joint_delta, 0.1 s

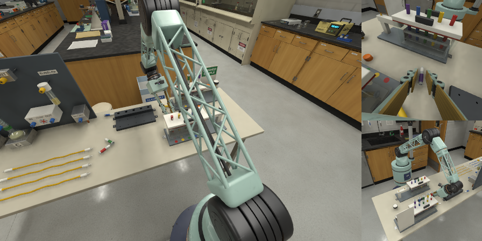R joints 6 56 82 -9 84 -8, 712 -117 37, -67 -9 -74, -12 99 0, 29. Torso joints 11. Base. Camera 50 170 682, 61 -35 -71, -50 -87 0

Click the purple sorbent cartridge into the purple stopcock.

R500501507500490501500 B500500500
